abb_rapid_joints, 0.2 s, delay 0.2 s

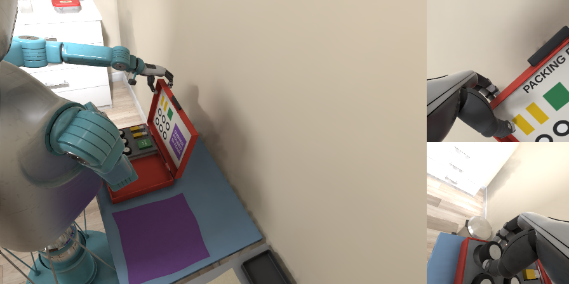R joints 22 -2 -56 89 -9 -73 41, 406 65 81, 0 -2 -100, 95 31 -1, 35, tips 15 21 124, 21 71 125, 4 70 125. L joints 76 1 -84 61 47 -35 32, 602 -125 265, 23 -20 -95, -71 64 -31, 50, tips 15 -14 125, 21 -79 125, 4 -80 125. Torso joints 412. Base. Camera -271 -560 986, 68 13 -72, 34 -93 16
T_ROB_R: MoveAbsJ [22.1,-1.6,-55.6,88.8,-9.1,-72.5,40.5], vmax, fine, tool0;
T_ROB_R: g_MoveTo 35.0;
T_ROB_R: Set_thumb [15.1,20.5,124.3];
T_ROB_R: Set_index [20.7,70.7,125.1];
T_ROB_R: Set_middle [3.6,70.4,125.2];
T_ROB_L: MoveAbsJ [76.0,1.2,-84.2,61.2,46.6,-35.4,31.7], vmax, fine, tool0;
T_ROB_L: g_MoveTo 50.0;
T_ROB_L: Set_thumb [15.3,-14.4,124.9];
T_ROB_L: Set_index [21.1,-79.2,125.4];
T_ROB_L: Set_middle [4.1,-79.5,125.2];
Set_torso [412.2];
Set_base [0.0,0.0,0.0];

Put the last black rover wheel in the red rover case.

T_ROB_R: MoveAbsJ [23.1,-0.8,-57.3,86.1,-8.1,-69.3,42.8], vmax, fine, tool0;
T_ROB_R: g_MoveTo 19.9;
T_ROB_R: Set_thumb [15.1,28.5,123.3];
T_ROB_R: Set_index [20.4,66.8,124.3];
T_ROB_R: Set_middle [3.8,67.6,124.4];
T_ROB_L: g_MoveTo 49.3;
T_ROB_L: Set_thumb [14.9,-14.6,124.5];
T_ROB_L: Set_index [21.0,-78.7,125.5];
T_ROB_L: Set_middle [4.2,-79.3,125.1];
Set_base [0.2,0.1,0.0];
